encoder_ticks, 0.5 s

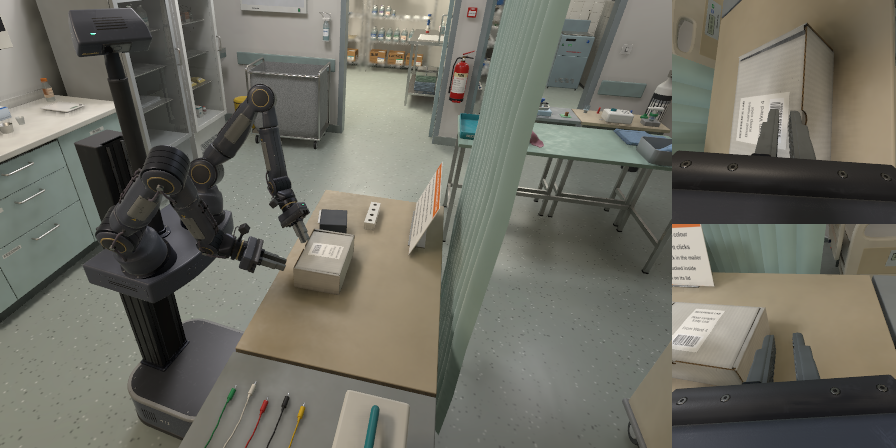R joints -13 45 6 136 9 -65 154, 479 -36 986, 88 31 -37, 33 -94 0, 18. L joints 18 32 -2 131 122 33 -63, 461 179 937, 64 -47 -60, -71 -7 -70, 10. Torso joints 563. Base. Camera 946 -900 1771, -27 79 -55, 94 34 3
1898,2565,2114,3592,2148,1314,3802,18,2252,2412,2024,3535,3439,2420,1332,10,563,0,0,2048

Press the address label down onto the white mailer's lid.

1897,2565,2114,3592,2148,1314,3802,18,2217,2429,2008,3489,3423,2400,1265,10,563,0,0,2048
